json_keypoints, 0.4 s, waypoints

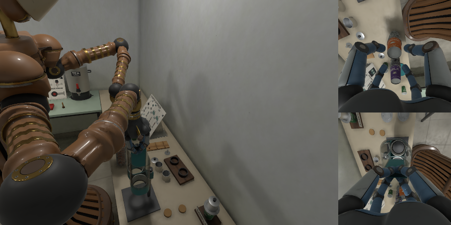R 451 -326 416, 9 -7 -99, -68 73 -11, 2, tips 0 -7 178, 9 3 179, -1 15 174, -15 1 174. L 407 2 303, 0 0 -100, -86 -51 0, 76, tips 0 48 179, 47 0 179, 0 -47 179, -47 0 179. Base. Camera 313 -869 948, 40 77 -50, 91 -40 10
{"right": {"points": [440.6, -316.7, 534.9, 458.9, -333.7, 417.0, 443.7, -317.4, 414.4], "thumb": [0.0, -7.1, 177.9], "index": [9.4, 2.5, 179.2], "middle": [-1.0, 14.9, 174.0], "ring": [-15.0, 1.1, 173.9]}, "left": {"points": [407.7, 1.2, 423.3, 366.0, -22.9, 303.4, 448.4, 26.0, 303.2], "thumb": [0.0, 48.0, 178.7], "index": [47.5, 0.0, 178.8], "middle": [0.2, -47.4, 178.7], "ring": [-47.4, -0.1, 178.7]}, "base": [0.0, 0.0, 0.000]}

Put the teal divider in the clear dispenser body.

{"right": {"points": [440.7, -317.0, 529.6, 458.3, -333.2, 411.6, 444.7, -318.7, 409.3], "thumb": [0.0, 11.9, 165.1], "index": [-20.8, 0.0, 157.8], "middle": [10.0, 3.9, 167.0], "ring": [-4.1, -7.9, 167.7]}, "left": {"points": [407.7, 1.0, 423.3, 366.2, -23.0, 303.5, 448.1, 25.8, 303.2], "thumb": [0.0, 47.3, 178.8], "index": [47.8, 0.0, 178.5], "middle": [0.3, -47.5, 178.7], "ring": [-47.8, -0.1, 178.3]}, "base": [-0.2, 0.0, 0.000]}
